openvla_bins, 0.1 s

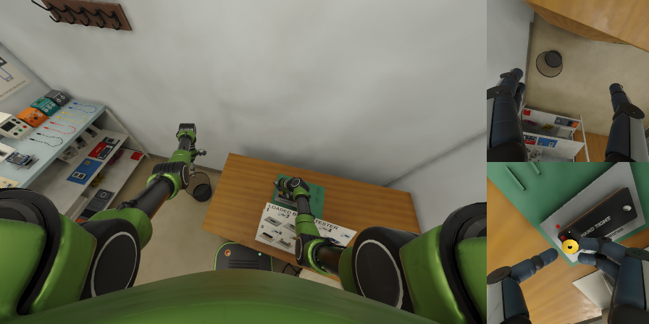R 243 196 1059, 0 51 86, 65 66 -39, 28, tips 0 -23 129, 12 23 131, -12 22 131. L -287 13 994, 0 52 86, -3 85 -52, 126, tips 0 75 145, 12 -74 147, -12 -74 147. Base. Camera 1062, 0 -52 -86

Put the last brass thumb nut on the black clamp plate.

129 127 126 128 128 128 59 128 128 128 128 128 128 128 128 128 128 128 128 128 128 128 255 128 128 128 128 128 128 128 128 128 128 128 128
